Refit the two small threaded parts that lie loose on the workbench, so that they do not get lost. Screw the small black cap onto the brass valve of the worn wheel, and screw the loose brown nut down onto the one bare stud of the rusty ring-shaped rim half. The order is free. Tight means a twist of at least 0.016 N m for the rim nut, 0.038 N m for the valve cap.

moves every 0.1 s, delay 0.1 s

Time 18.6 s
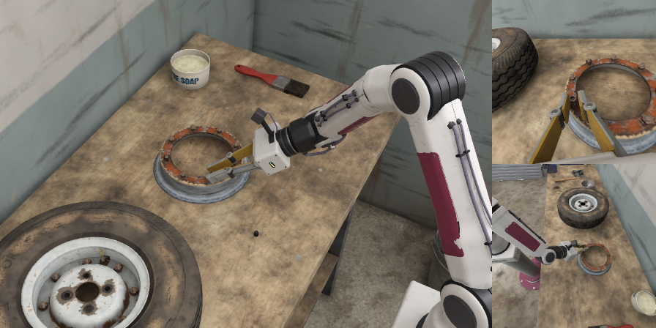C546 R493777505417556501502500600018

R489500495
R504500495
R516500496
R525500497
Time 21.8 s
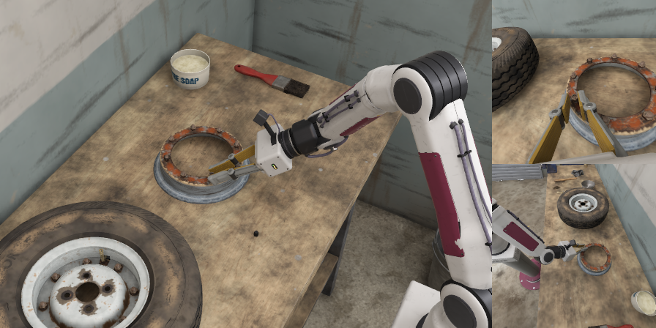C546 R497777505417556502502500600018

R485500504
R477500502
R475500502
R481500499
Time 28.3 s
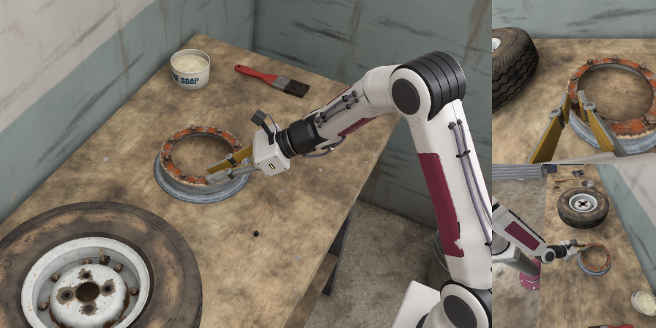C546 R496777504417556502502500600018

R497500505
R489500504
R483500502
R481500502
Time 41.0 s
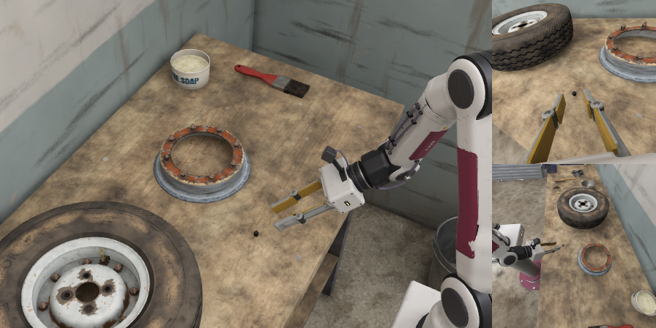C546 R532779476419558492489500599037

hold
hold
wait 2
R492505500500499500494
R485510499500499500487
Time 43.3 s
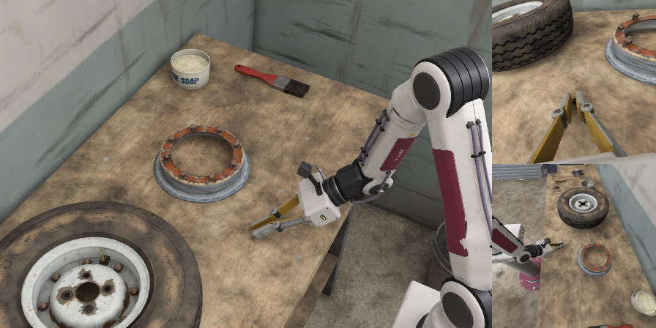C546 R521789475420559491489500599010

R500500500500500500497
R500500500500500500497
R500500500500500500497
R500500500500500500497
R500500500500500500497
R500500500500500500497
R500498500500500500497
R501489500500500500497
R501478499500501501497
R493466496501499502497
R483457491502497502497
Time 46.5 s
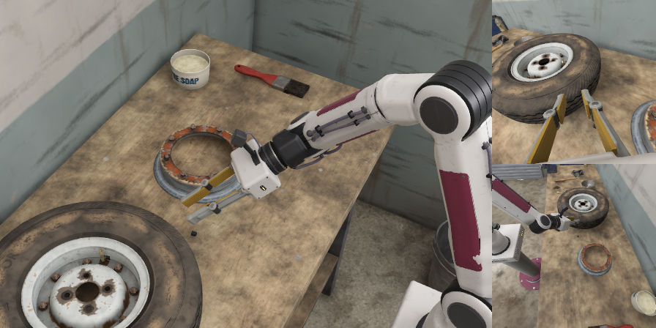C546 R489762466419555481476498597036

R528546525497509498500
R527545524498507498500
R524537521
R520528517
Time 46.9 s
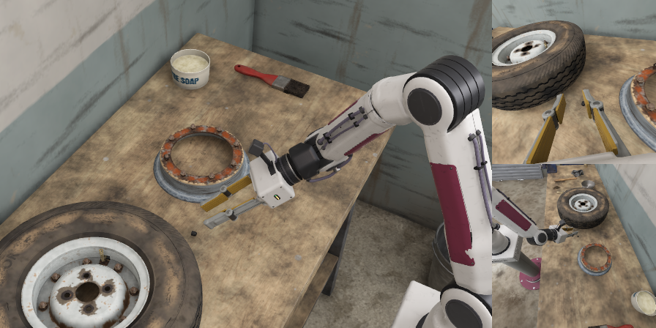C546 R496775473419556485482500598036

R513517512
hold
hold
hold
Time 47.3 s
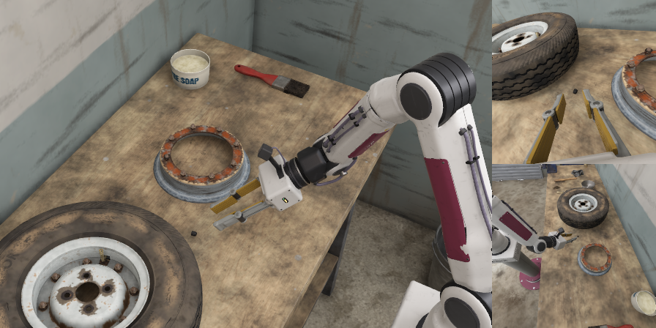C546 R499779476419556486483500598036

hold
R495503499498506502497
R490505497496512504495
R486508496496517506500
R485509496497519506500
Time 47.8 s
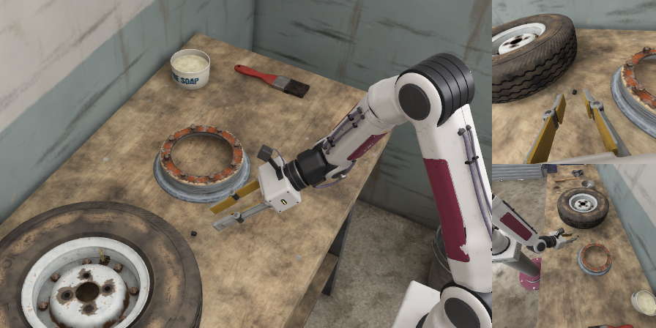C546 R497780475416554490490502599036

R484509496499519505500
R483509496500518503496
R483510496502517502500
R484511496503517501500
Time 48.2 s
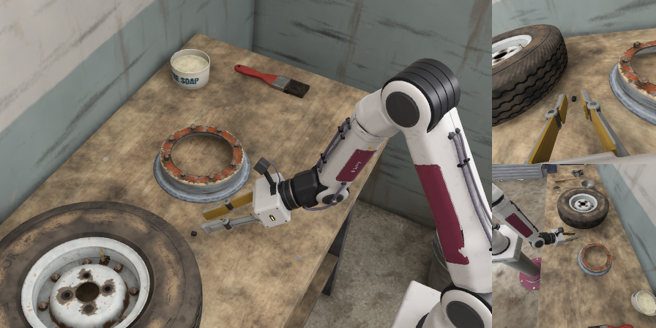C546 R491783474413549508512504599027

R486511497504514500500
R489511498503511499500
R492512499
R494512500501503500500
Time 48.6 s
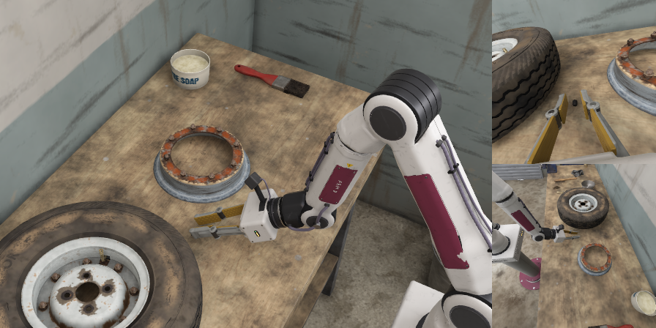C546 R487787473416549521525501597027

R496509500
hold
hold
hold
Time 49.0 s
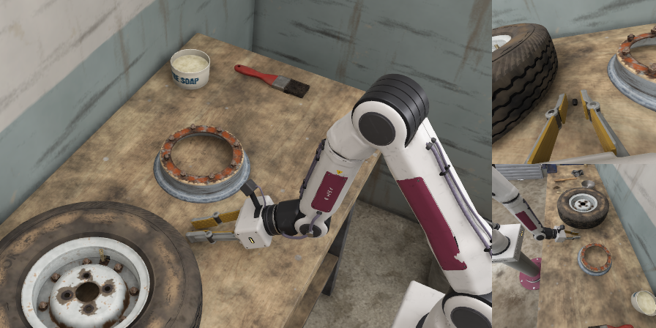C546 R486789473416549522526500597027

hold
R500500500500500500479
hold
hold
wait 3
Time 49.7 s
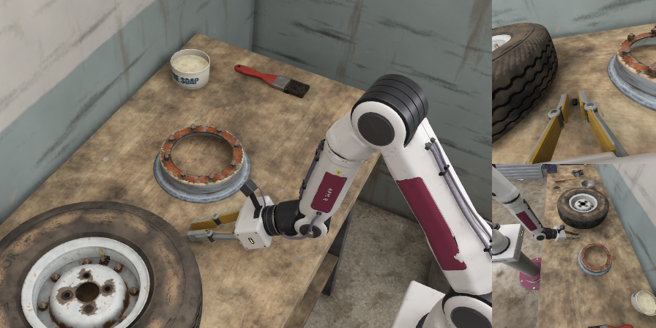C546 R486789473416549522526500597009

hold
hold
R500500500500500500504
hold
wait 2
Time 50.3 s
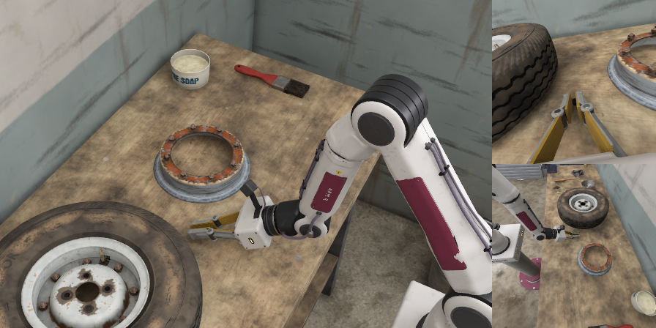C546 R486789473416549522526500597010

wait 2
R500499500502493500500
R500497501504487499500
R501496501506480499500
R502495500508477499500
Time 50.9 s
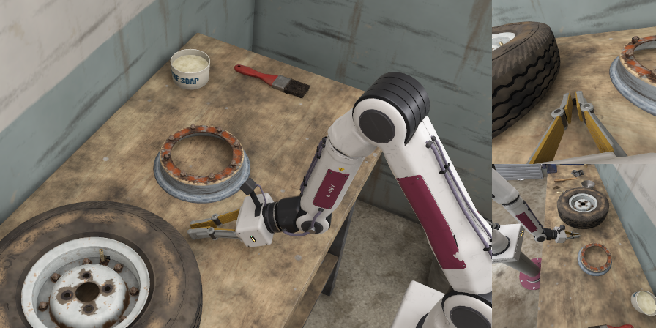C546 R486788473414548515515497599010

R503494500509475499500
R503494500511475498500
R503494500512474498500
R503494500514473498500
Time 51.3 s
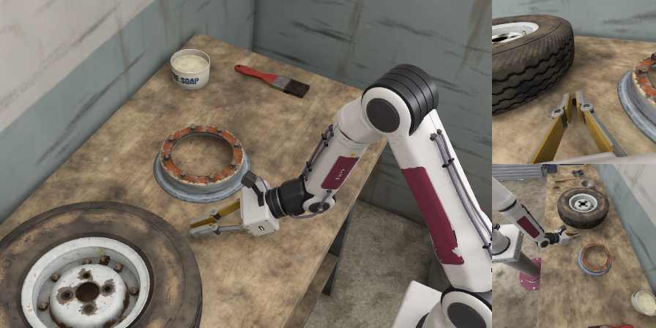C546 R487786473413549497488485598010

R503495500515472497500
R502496499516472497500
R502497499517472496500
R502498500518472496500
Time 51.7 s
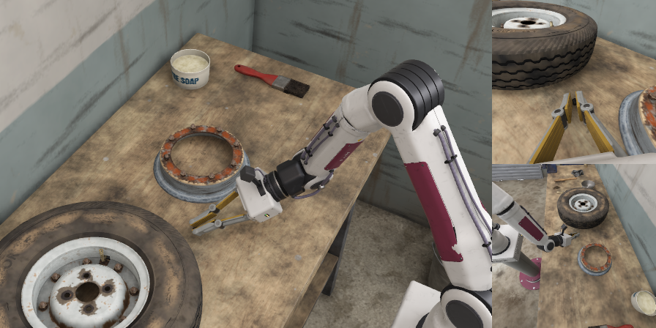C546 R487785473418553480459470586010

R502498500519472495500
R502499500520472495500
R502499499520473495500
R502499499520473495500
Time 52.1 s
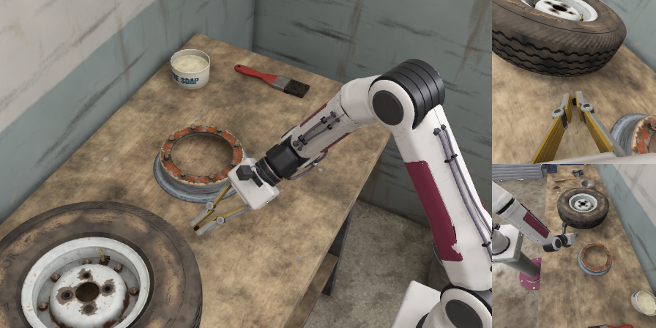C546 R488784473429563468434456561010

R502500499520473494500
R502500499521473493500
R503501499521474493500
R503500499521474493500
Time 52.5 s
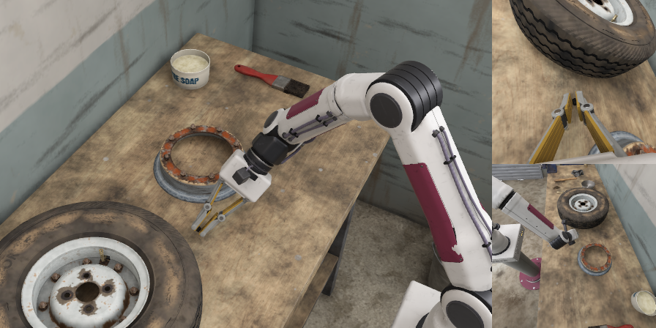C546 R489784472445576465417450524010

R504500500521475493500
R503500500521474492500
R504501500521475492500
R503501500521474491500
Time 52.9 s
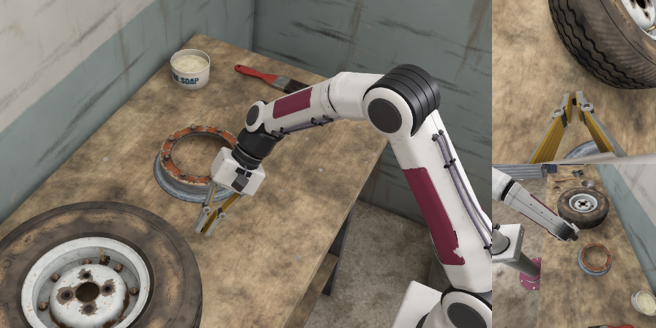C546 R490784472458586469411454492010

R504501499521475491500
R503501499521475491500
R504501499521475491500
R503500500521474491500
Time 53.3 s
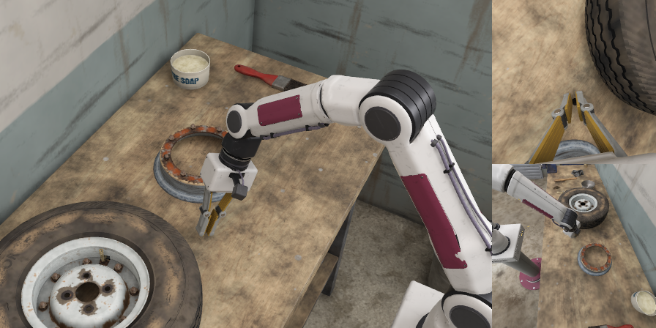C546 R491785472474595481415468458010

R504500500520474490500
R504500500520474490500
R504501500519476490500
R503501499517478491500
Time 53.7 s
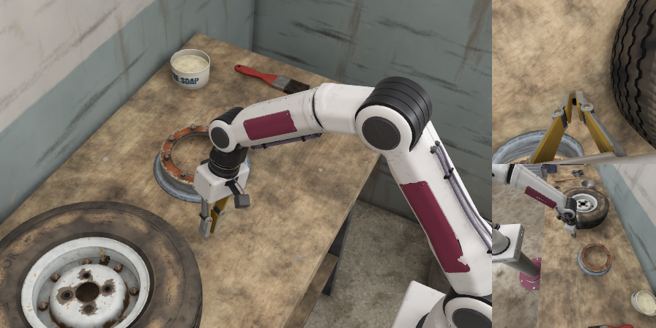C546 R493785472487599497429488431010

R502504500512485494500
R501508500507491496500
R501510500
R500510500
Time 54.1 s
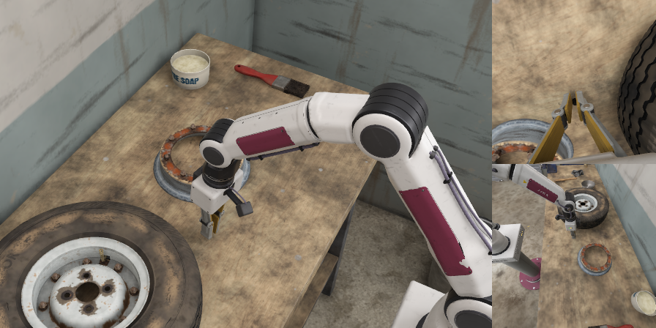C546 R493787472492599506439500421010

R500507500
R500505500
hold
R500501500500500500520
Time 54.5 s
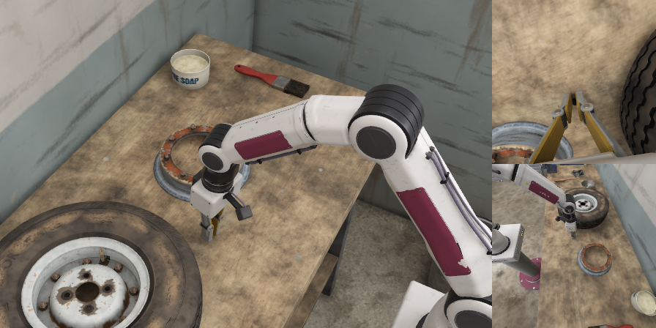C546 R493789472492599506439500421010

hold
hold
hold
hold
hold
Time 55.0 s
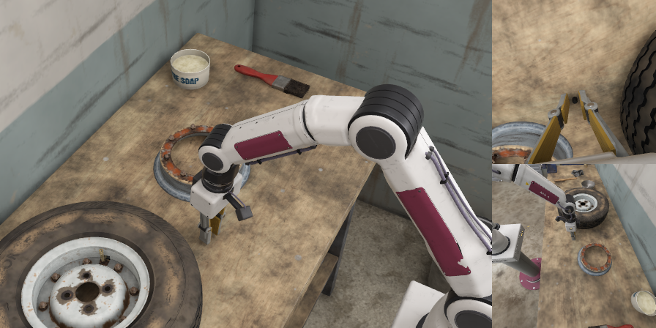C546 R493789472492599506439500421030

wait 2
R501497499495508503500
R501494499490516505500
R502491499486524507500
R502490499484527508500
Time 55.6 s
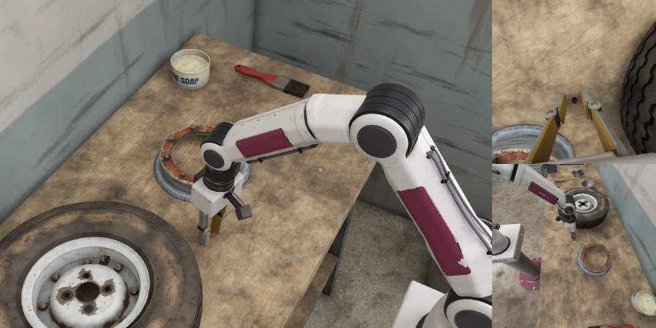C546 R493788471489599500429492430030

R502490499483528508500
R503491499482528508503
R503492500482527508500
R504493501482527508500
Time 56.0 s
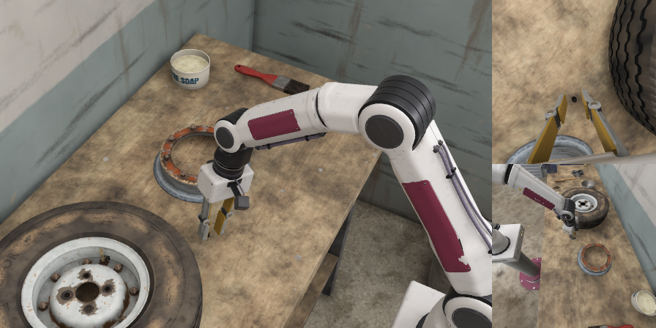C546 R494785471480597488414476454030

R504494501482527507500
R504495502481528506500
R505496502481528506500
R506497503481527505500
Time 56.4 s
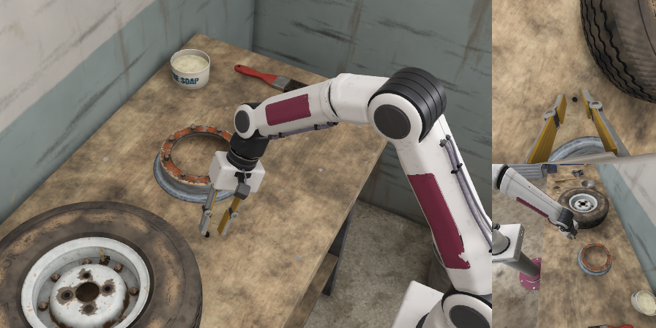C546 R495783471468592476407464488033

R507497503481527505500
R507497503480527505500
R508496504480527505500
R508496504480527505500
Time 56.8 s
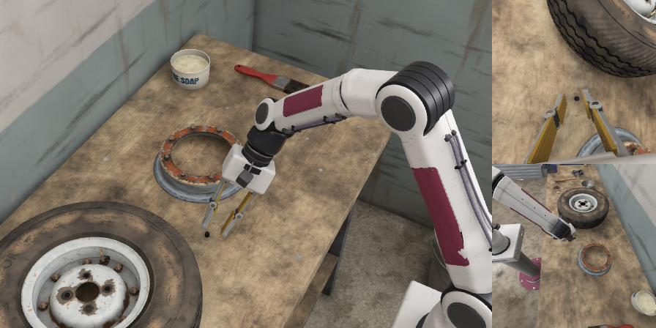C546 R497782472455584469411461524033

R509497504481527504500
R508497504480527504503
R508497504480527504500
R508497504480527504500
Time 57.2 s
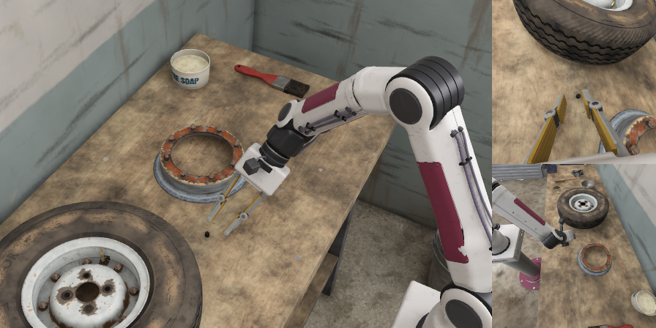C546 R500781474440573468427468561034

R509497503480527504500
R509497503481527504500
R510497504481527503500
R510498504481527503500
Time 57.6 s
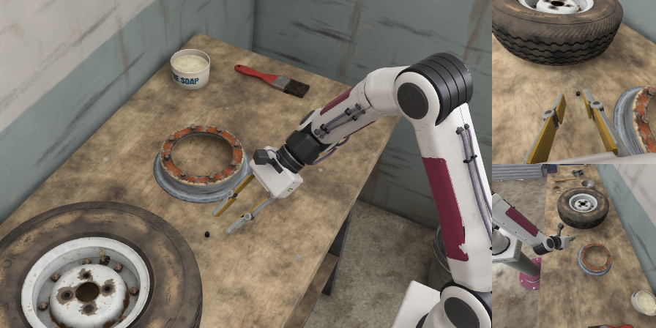C546 R503780475429564472451481585036

R510498504481526503500
R509498503483524503500
R506499503488517502500
R503499501
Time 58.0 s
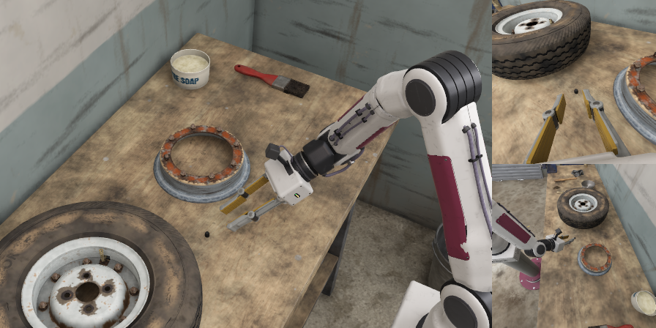C546 R506779476421558480473497596036

hold
hold
hold
R492505498500500500495
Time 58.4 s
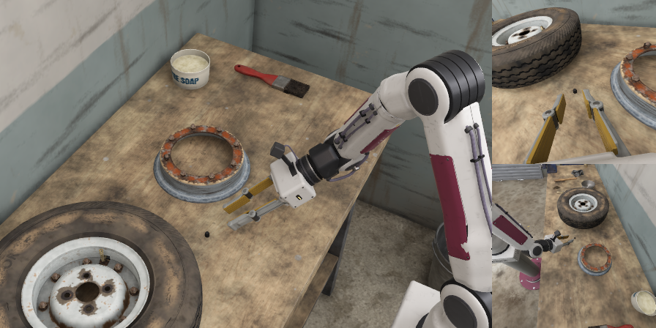C546 R506779476420557482478500598036

R483510497500500500488
R474515495
R471518495500500500490
R474517495
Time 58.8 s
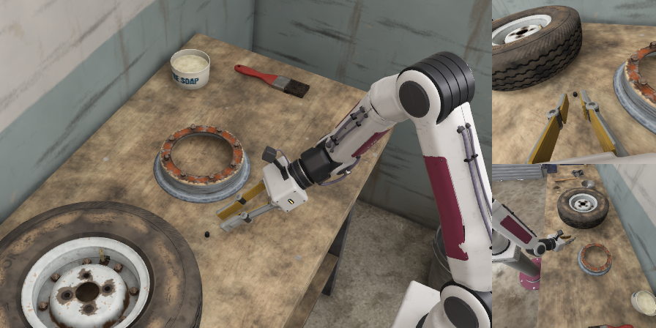C546 R500783475420557482478500598024

R480516496
R486514497
R490513499
R494509499
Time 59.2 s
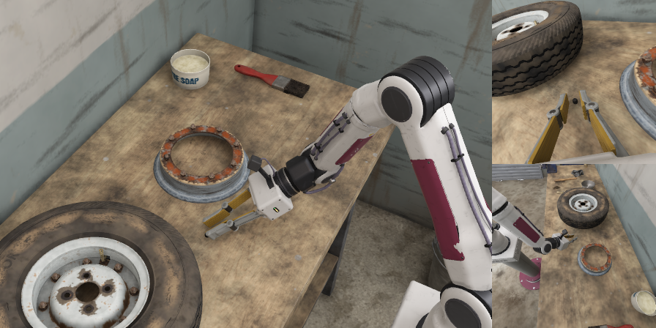C546 R494788474420557482478500598024

hold
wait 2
R500500500500500500483
hold
hold
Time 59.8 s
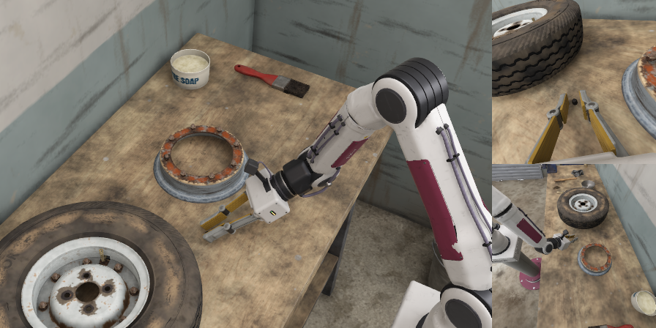C546 R493789474420557482478500598024

hold
hold
hold
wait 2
R502489500500500500504
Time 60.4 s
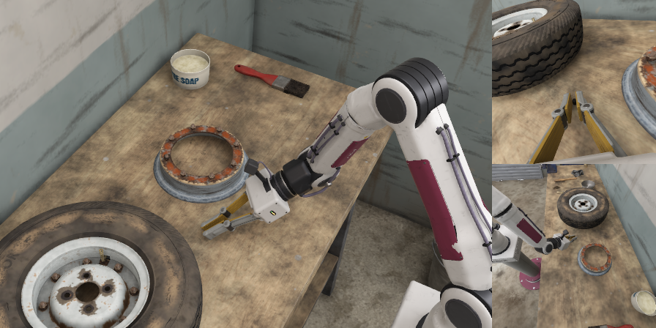C546 R493789474420557482478500598010

R502477499500501500500
R498460496501500501500
R491449492501499502500
R482441488502496503500
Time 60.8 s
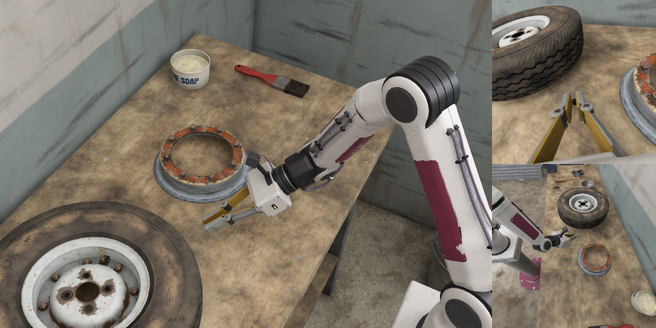C546 R492777472419556483478499598010

R475438484503495504500
R466441479503493504500
R459447475502492503500
R449460471501491502500
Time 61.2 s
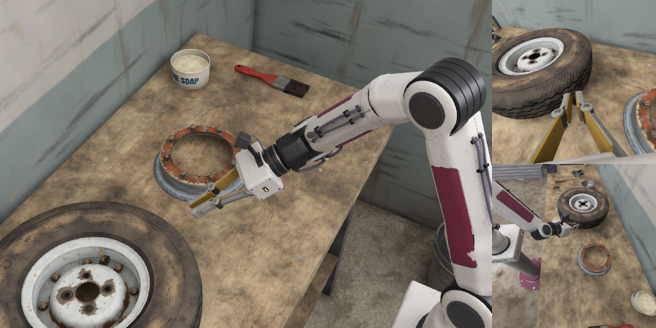C546 R484760467419555479472496596010

R443474468499490500500
R439490467498490498500
R441502467497491497500
R449509472498493497500
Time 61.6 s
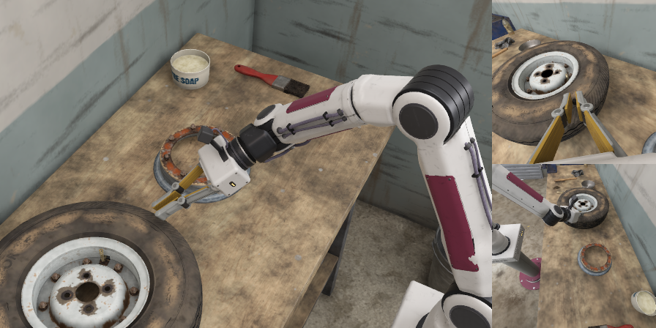C546 R463755455424556468461498592010

R461510478498495498500
R476508487
hold
hold
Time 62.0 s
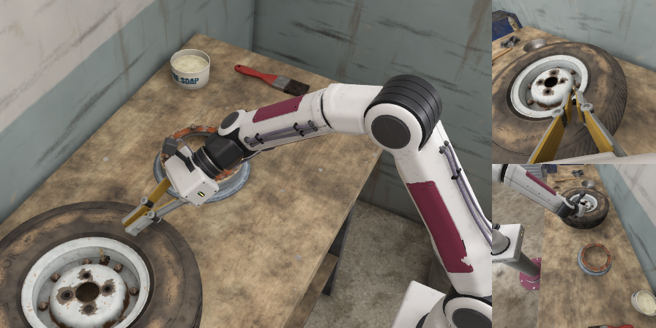C546 R456757450425557465458500591010

hold
hold
R493502497
R485505493
R476507489
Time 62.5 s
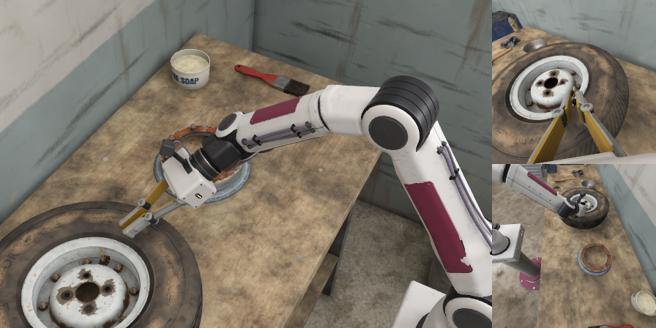C546 R453758449425557465458500591010

R472508488
R472509487
R474509489
R481509491
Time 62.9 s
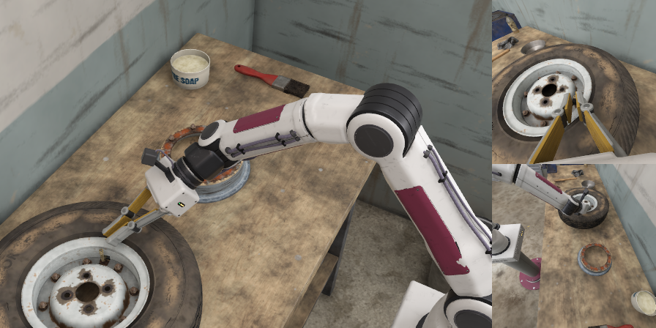C546 R445761445426557465458500591010

R488507495
hold
R498502499
hold
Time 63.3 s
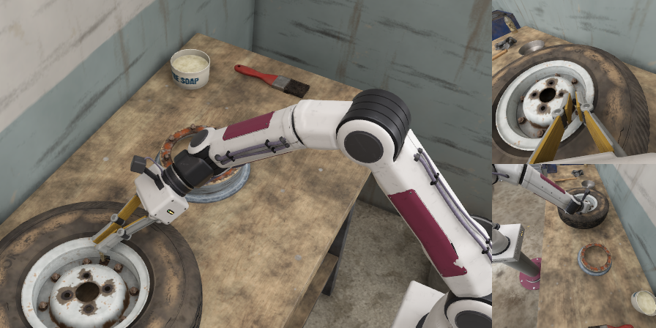C546 R442762444425557465458500591010

hold
R500502500
R500503500
hold
R499502499
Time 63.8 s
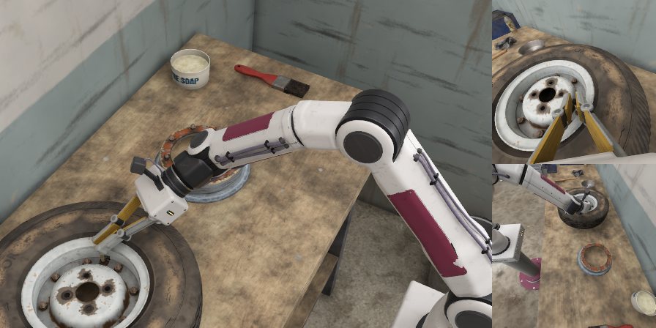C546 R442763444425557465458500591010

hold
R499502499
R499503500
R500504500500501499500
R500504500500503499500
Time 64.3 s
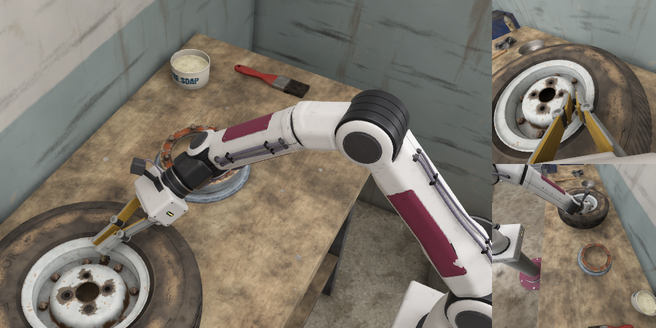C546 R442763443425557465458500591010

R501504500500506499500
R501504499500509500500
R501504499500511499500
R501504499500511499500
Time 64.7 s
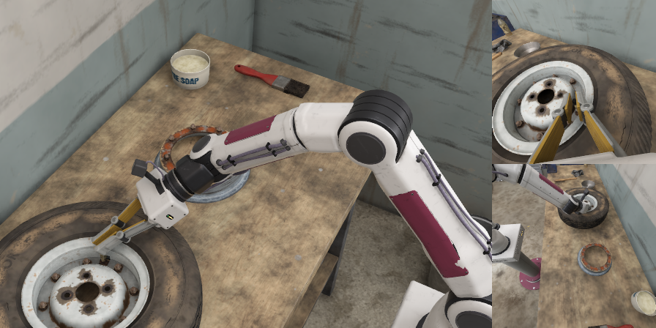C546 R442763443422556473467500595010

R501503499500510499500
R501502499
R501501499
hold
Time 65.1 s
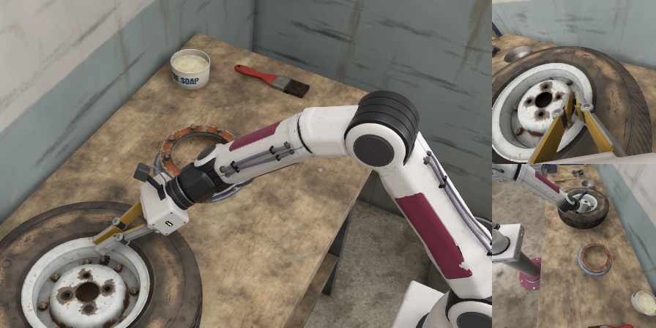C546 R442763443420556479474500597010

hold
R501501500500500499500
hold
hold
R500500500
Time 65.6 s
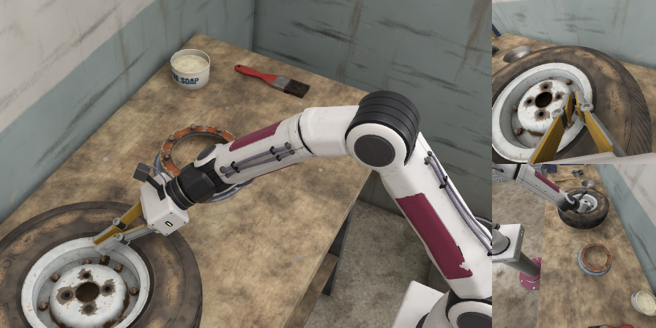C546 R442763443421557479474500597010

hold
hold
hold
hold
